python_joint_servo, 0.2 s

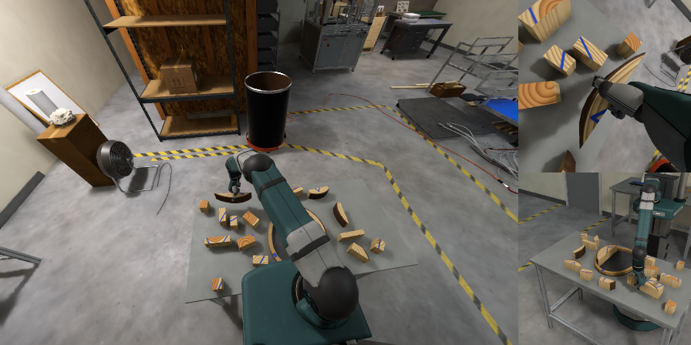R joints -21 73 63 43 -60, 610 186 108, -9 -59 -80, 13 79 -60, 0, tips 69 81 80, 23 52 76, 5 52 80. Torso joints 847. Base. Camera 18 164 976, 65 -8 -76, -12 -99 0
arm.servo_j([-0.363, 1.277, 1.101, 0.756, -1.049])
arm.gripper.move(0.000)
arm.move_thumb(0.069, 0.081, 0.080)
arm.move_index(0.023, 0.052, 0.076)
arm.move_middle(0.005, 0.052, 0.080)
torso.move(0.847)
base.move(0.000, 0.000, 0.000)

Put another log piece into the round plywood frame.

arm.servo_j([-0.311, 1.109, 1.460, 0.572, -0.856])
arm.move_thumb(0.058, 0.086, 0.078)
arm.move_index(0.022, 0.052, 0.076)
